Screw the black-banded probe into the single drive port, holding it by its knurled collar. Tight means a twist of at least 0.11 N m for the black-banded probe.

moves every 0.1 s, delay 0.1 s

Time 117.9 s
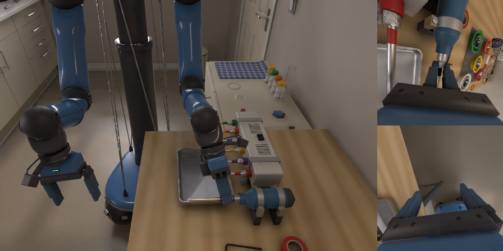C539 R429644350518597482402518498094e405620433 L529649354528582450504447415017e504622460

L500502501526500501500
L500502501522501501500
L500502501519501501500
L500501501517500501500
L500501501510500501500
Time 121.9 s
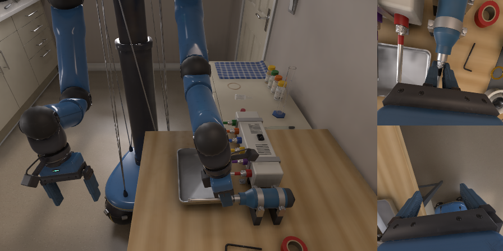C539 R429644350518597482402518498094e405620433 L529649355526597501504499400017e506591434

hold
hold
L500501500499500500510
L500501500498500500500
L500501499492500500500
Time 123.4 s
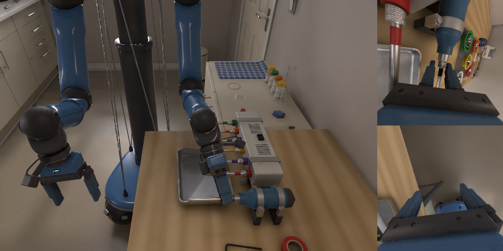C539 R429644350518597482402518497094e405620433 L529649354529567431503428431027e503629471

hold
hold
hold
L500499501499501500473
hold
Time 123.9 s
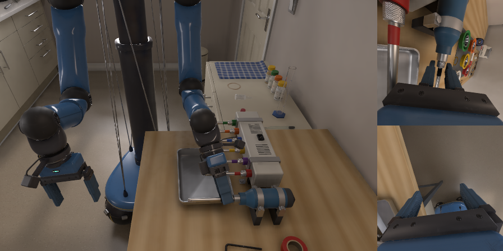C539 R429644350518597482402518498094e405620433 L529649353529566430503427432027e503629472

L500500500
L500500500502500500500
L500501500511500500500
L500502501522500501500
L500502501526500501500
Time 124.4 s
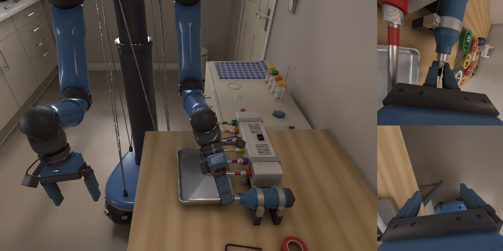C539 R429644350518597482402518498094e405620433 L529649354528570434503431428017e504628469

L500502501527500501500
L500502501527500501500
L500502501526500501500
L500502501522501501500
L500502501519501501500
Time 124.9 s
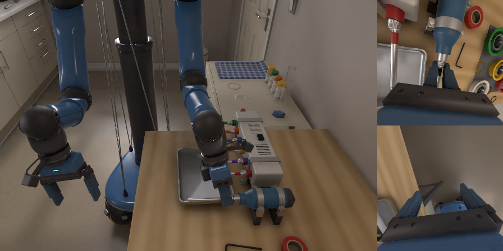C539 R429644351518597482402518498094e405620433 L529649355527594478504476403017e506608446

L500501501517500501500
L500501501510500500500
hold
hold
hold
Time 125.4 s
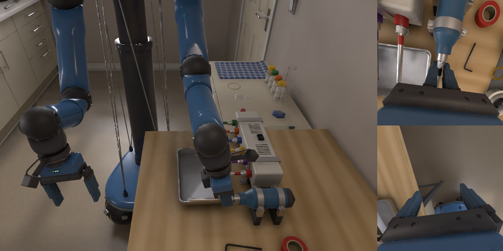C539 R429644350518597482402518498094e405620433 L529649355526597501504500400017e506591434

L500501500500500500510
L500501500498500500500
L500501499492500500500
L500501499486500499500
L500499499482500499500
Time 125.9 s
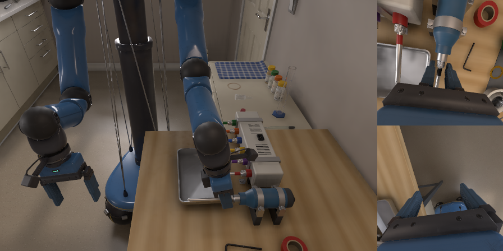C539 R429644350518597482402518498094e405620433 L529650355526596495504494400027e506596437

L500499499480500499500
L501499499474500499500
L501499498468501499500
L500499498465500498500
L500497498466500498500
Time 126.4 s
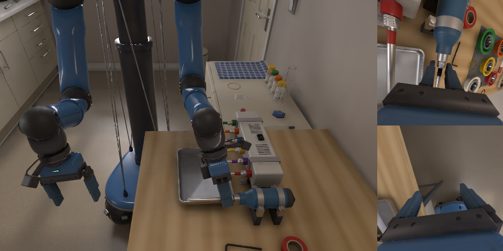C539 R429644350518597482402518498094e405620433 L529650354527585454503451413027e505620458

L500497500479500499500
L501498500492500500500
hold
hold
hold
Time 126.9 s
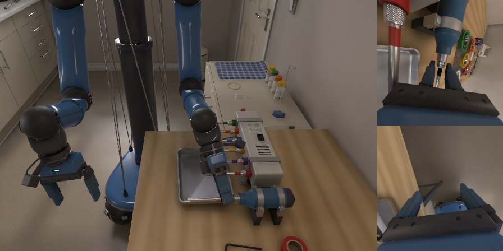C539 R429644350518597482402518498094e405620433 L529649354528565429503426433027e504630472

hold
L500500501500500499473
L499500501501499499500
hold
L500499500502500500500
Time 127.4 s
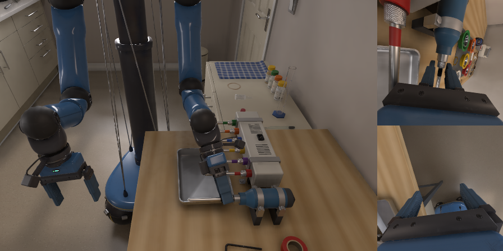C539 R429644350518597482402518498094e405620433 L529649354529565430502426432021e503630472

L500501501511500501500
L500502501522500501500
L500502501527500501500
L500502501527500502500
L500502501526500502500
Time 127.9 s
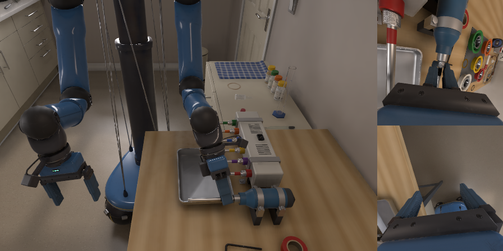C539 R429644350518597482402518498094e405620433 L529649354529582451504448415017e504621459

L500502502525500501500
L500502502522501501500
L500502501519501501500
L500501501517500501500
L500501501510500500500
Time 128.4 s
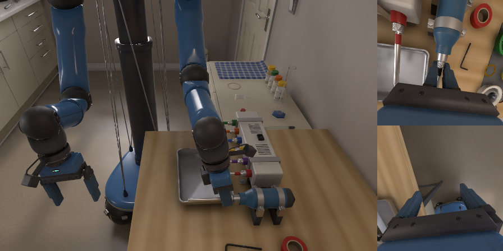C539 R429644350518597482402518498094e405620433 L529649355527596492504491401017e506598439

L500501501503500500500
hold
hold
L500501501500500500510
L500501500499500500500
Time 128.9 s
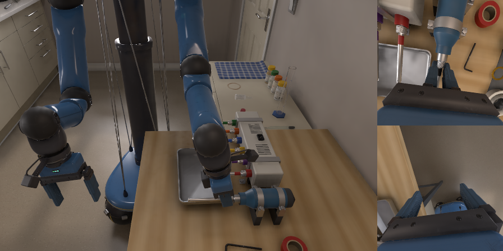C539 R429644350518597482402518498094e405620433 L529650355526596501504500400017e506590434

L500501499492500500500
L500501499485500500500
L500501499483500499500
L500501499482500499500
L500501498475500499500
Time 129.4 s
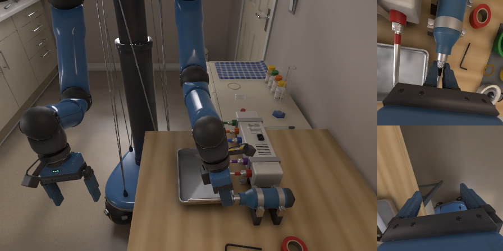C539 R429644350518597482402518498094e405620433 L529650355527595484504482402017e505605443

L500501498468500499500
L500500498465500499500
L501497498465500499500
L500496499477500499500
L500497500491500499500
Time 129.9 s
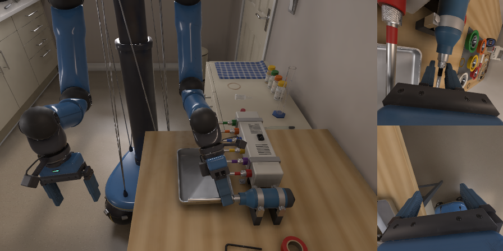C539 R429644350518597482402518498094e405620433 L529650354529571436503432427027e504628468

hold
hold
hold
hold
L500499501499501500473
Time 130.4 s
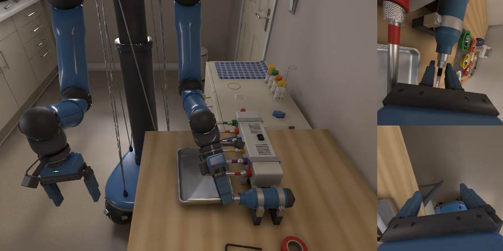C539 R429644350518597482402518498094e405620433 L529649353530566430503427432027e503629472

hold
L500499500
L500500499502500501500
L500501500511500501500
L500502501521500501500
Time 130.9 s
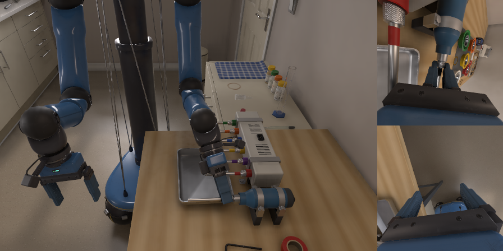C539 R429644350518597482402518498094e405620433 L529649354529566431503427432017e504629471

L500502501526500501500
L500502501527500501500
L500502501527500501500
L500502502526500501500
L500502501522500501500
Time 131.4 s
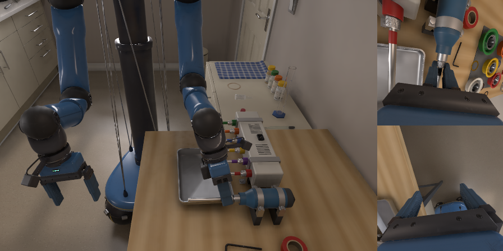C539 R429644350518597482402518498094e405620433 L529649354527591469504466406017e505613450

L500501501519501501500
L500501501517501501500
L500501501510500500500
L500500501503500500500
hold
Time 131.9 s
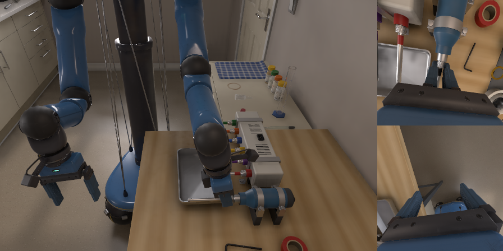C539 R429644350518597482402518498094e405620433 L529650355526597501504499400017e506591434

hold
L500500500499500500510
L501500500498500500500
L501500499492500500500
L501500499486500499500
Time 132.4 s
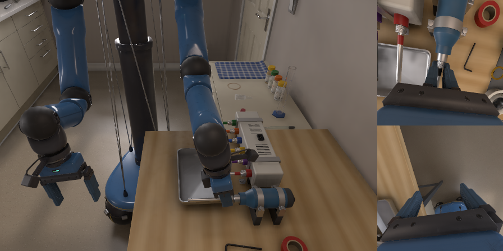C539 R429644350518597482402518498094e405620433 L529650355526597499504498400017e506592435

L500500500483500499500
L500499499480500499500
L500500498474500499500
L500500498468500499500
L501499498465500498500
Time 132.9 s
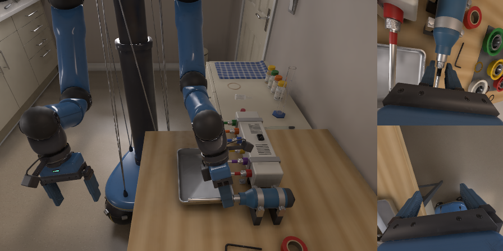C539 R429644350518597482402518498094e405620433 L529650354527590466504463407027e505615452

L501497499466500498500
L500497500478500499500
hold
hold
hold
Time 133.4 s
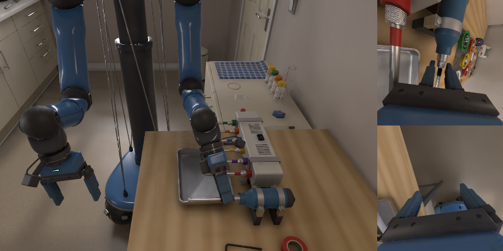C539 R429644350518597482402518498094e405620433 L529649354529565430503426433027e504630472

hold
hold
L500499501500501500473
hold
hold
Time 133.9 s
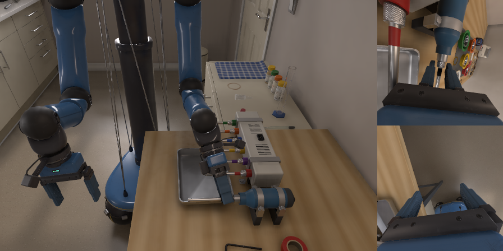C539 R429644350518597482402518498094e405620433 L529649354528565430503426433027e504630472

L500500500502500500500
L500501500512500500500
L500502501522500501500
L500502501526500501500
L500502501527500501500
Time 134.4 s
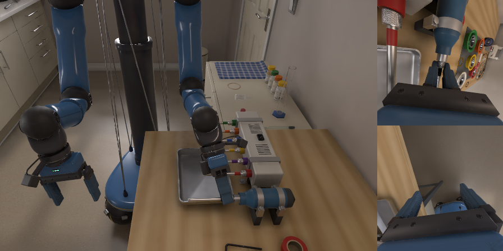C539 R429644350518597482402518498094e405620433 L529649354528577442503439421017e504625464

L500502501526500501500
L500502501525500501500
L500502501522500501500
L500501501519500501500
L500501501517501501500
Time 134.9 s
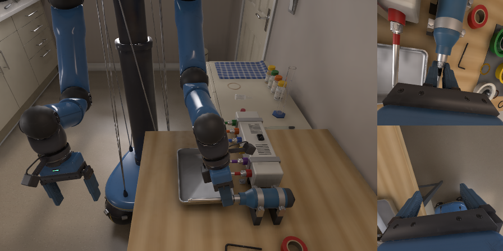C539 R429644350518597482402518498094e405620433 L529649355526595485504483401017e506604442

L500501501510501500500
L500501501503500500500
hold
hold
L500501500500500500510
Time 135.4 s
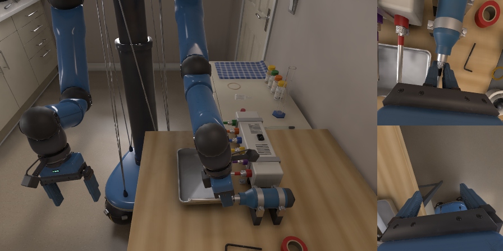C539 R429644350518597482402518498094e405620433 L529649355526597501504500400017e506591434

L500501500498500500500
L500501499492500500500
L500501499486500499500
L500501499482500499500
L500500499480500499500
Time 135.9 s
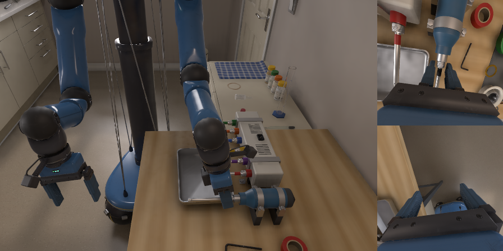C539 R429644350518597482402518498094e405620433 L529650355527596487504485401027e506600440

L500499498474500499500
L500498498467500499500
L501498498465500498500
L501497499466500498500
L500497500478500499500
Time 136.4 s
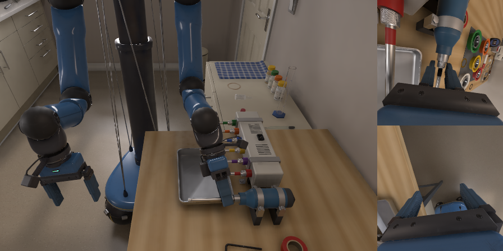C539 R429644350518597482402518498094e405620433 L529650354529574439503436424027e504624464

hold
hold
hold
hold
hold
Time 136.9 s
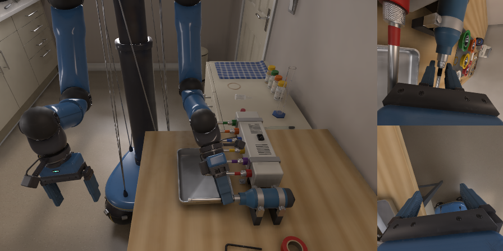C539 R429644350518597482402518498094e405620433 L529649353529565430503426432027e504630472

L500499501500500500492
hold
hold
L500500500500500500492
L500500500500500500492
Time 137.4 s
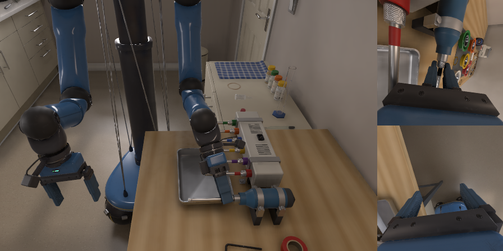C539 R429644350518597482402518498094e405620433 L529649354529565430503426432017e504630472

hold
L500500500505500500500
L500501500513500500493
L500501501519500501500
L500501501521500501500
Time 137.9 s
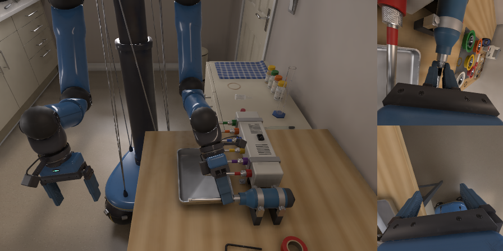C539 R429644350518597482402518498094e405620433 L529649354529574439503436423017e504627468

L500501501521500501500
L500501501521500501500
L500501501521501501500
L500501501521501501500
L500501501520500501500
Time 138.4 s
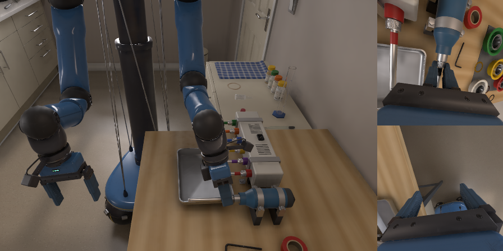C539 R429644350518597482402518498094e405620433 L529649355527593475504473404017e505612449

L500501501518500501500
L500501501516500500500
L500500501510500500500
hold
hold
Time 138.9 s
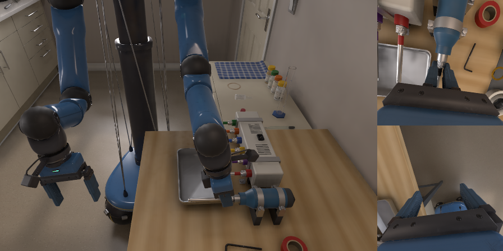C539 R429644350518597482402518498094e405620433 L529650355526597501504500400017e506590434

hold
L500500500500500500510
hold
hold
hold
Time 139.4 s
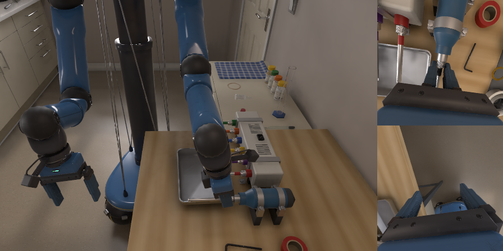C539 R429644350518597482402518498094e405620433 L529650355526597501504500400026e506590434

hold
hold
L500500500496500500500
L501500499489500500500
L501500499485500499500
L500499500483500499500
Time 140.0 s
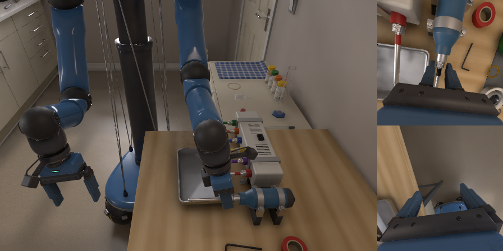C539 R429644350518597482402518498094e405620433 L529650355526596491504489401027e506597438

L500499499480500499500
L501500498473500499500
L500500498467500498500
L500498499465500498500
L500497499468501498500
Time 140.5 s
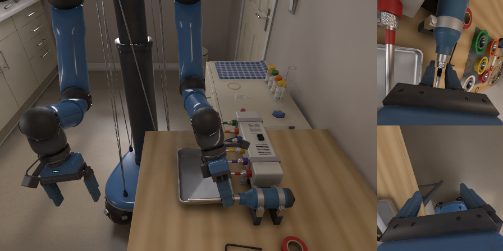C539 R429644350518597482402518498094e405620433 L529650354528580447503443418027e505621459

L501498500482500499500
L501499500494500500500
hold
L500501499
L500500500500500500492
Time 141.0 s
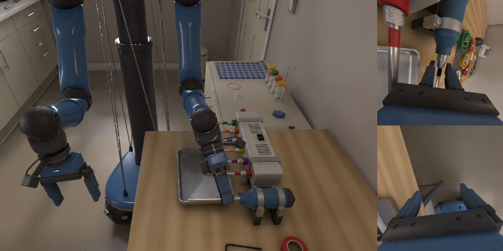C539 R429644350518597482402518498094e405620433 L529649353529565430503426433027e504630472

hold
hold
hold
hold
L500500500500500500492
